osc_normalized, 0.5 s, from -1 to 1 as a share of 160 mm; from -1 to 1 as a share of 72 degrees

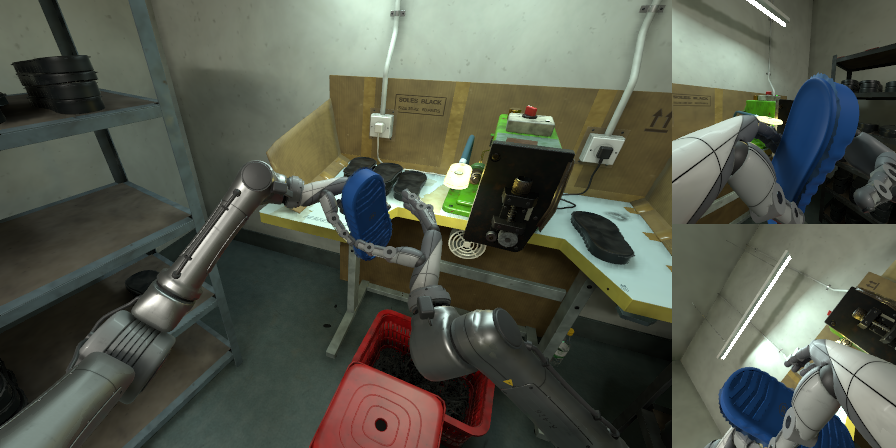R 621 -90 987, 70 69 20, 59 -71 39, 104, tips 8 -14 131, 25 116 133, 6 116 133, -11 117 129. L 679 -64 944, -32 -69 -65, -62 67 -40, 86, tips 10 -1 134, 27 -102 136, 8 -104 135, -11 -47 60. Base. Head 0 32. Camera 145 -1 1279, 84 0 -54, 0 -100 0

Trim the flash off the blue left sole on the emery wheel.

[0.043, 0.040, 0.014, 0.000, -0.003, 0.000, -1.00, 0.000, 0.000, 0.000, 0.000, 0.000, 0.000, 0.000, 0.000, 0.000, 0.000, 0.000, 0.000, 0.000, 0.000, 0.000, 0.000, 0.000, 0.000, -0.37, 0.000, 0.000, 0.000, 0.000, 0.000, 0.000, 0.000, 0.000, 0.000, 0.000, 0.000, 0.000, 0.000, 0.000, 0.000, 0.000, 0.000]
